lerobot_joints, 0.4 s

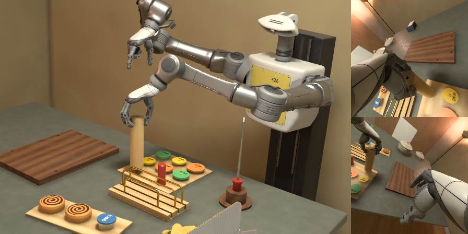R joints 80 74 -33 99 -101 99 -141, 587 -286 323, 0 0 -100, 100 0 0, 62, tips 10 -4 134, 17 102 136, 7 47 81, -11 43 71. L joints 90 34 -61 78 72 -71 33, 782 -4 202, 0 0 -100, -85 52 0, 37, tips 14 -24 133, 26 -78 135, 6 -78 135, -11 -72 131. Torso joints 518. Base. Camera 1722 1374 822, -59 -73 -34, -79 61 5
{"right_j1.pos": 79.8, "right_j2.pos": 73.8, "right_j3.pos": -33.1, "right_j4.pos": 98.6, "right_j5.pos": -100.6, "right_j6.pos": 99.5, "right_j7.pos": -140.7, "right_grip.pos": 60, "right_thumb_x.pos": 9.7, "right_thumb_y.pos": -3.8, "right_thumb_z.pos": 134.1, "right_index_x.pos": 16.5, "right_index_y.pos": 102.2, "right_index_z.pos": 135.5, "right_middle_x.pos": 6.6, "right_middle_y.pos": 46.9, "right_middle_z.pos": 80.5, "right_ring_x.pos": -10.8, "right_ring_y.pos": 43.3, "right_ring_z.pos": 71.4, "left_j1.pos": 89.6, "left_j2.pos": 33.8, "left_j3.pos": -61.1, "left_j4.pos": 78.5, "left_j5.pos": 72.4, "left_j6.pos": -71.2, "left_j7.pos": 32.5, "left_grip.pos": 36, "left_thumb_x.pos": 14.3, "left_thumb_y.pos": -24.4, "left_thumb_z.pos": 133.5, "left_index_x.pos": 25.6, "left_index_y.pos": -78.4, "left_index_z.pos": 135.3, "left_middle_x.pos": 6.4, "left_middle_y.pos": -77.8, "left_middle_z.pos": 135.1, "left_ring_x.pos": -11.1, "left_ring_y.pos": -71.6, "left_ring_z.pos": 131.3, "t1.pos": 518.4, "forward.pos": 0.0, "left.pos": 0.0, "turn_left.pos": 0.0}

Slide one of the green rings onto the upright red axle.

{"right_j1.pos": 79.8, "right_j2.pos": 73.8, "right_j3.pos": -33.1, "right_j4.pos": 98.6, "right_j5.pos": -100.6, "right_j6.pos": 99.5, "right_j7.pos": -140.7, "right_grip.pos": 57, "right_thumb_x.pos": 9.9, "right_thumb_y.pos": -3.3, "right_thumb_z.pos": 134.1, "right_index_x.pos": 15.5, "right_index_y.pos": 102.5, "right_index_z.pos": 135.3, "right_middle_x.pos": 6.6, "right_middle_y.pos": 46.9, "right_middle_z.pos": 79.5, "right_ring_x.pos": -10.8, "right_ring_y.pos": 44.3, "right_ring_z.pos": 71.4, "left_j1.pos": 96.7, "left_j2.pos": 33.0, "left_j3.pos": -57.9, "left_j4.pos": 72.5, "left_j5.pos": 76.5, "left_j6.pos": -77.1, "left_j7.pos": 30.8, "left_grip.pos": 22, "left_thumb_x.pos": 16.5, "left_thumb_y.pos": -50.9, "left_thumb_z.pos": 125.5, "left_index_x.pos": 23.2, "left_index_y.pos": -59.8, "left_index_z.pos": 130.3, "left_middle_x.pos": 6.3, "left_middle_y.pos": -67.7, "left_middle_z.pos": 132.2, "left_ring_x.pos": -11.1, "left_ring_y.pos": -71.6, "left_ring_z.pos": 131.3, "t1.pos": 518.5, "forward.pos": 0.0, "left.pos": 0.0, "turn_left.pos": 0.0}
